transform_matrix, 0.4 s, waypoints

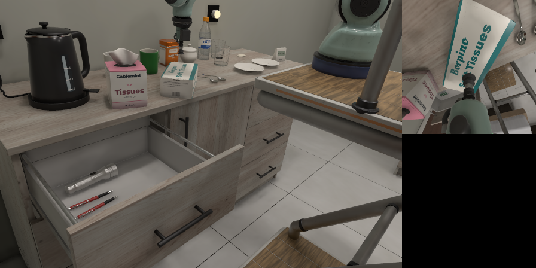R 774 127 357, 0 0 -100, -26 -96 0, 40. Camera -45 849 602, 61 -64 -47, -70 -71 7
matrix: 0.965 -0.263 -0.001 0.774 -0.263 -0.965 -0.001 0.127 -0.001 0.002 -1.000 0.357; gripper: 0.040

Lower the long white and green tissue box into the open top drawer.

matrix: 0.965 -0.264 -0.001 0.774 -0.264 -0.965 -0.001 0.126 0.000 0.001 -1.000 0.297; gripper: 0.000
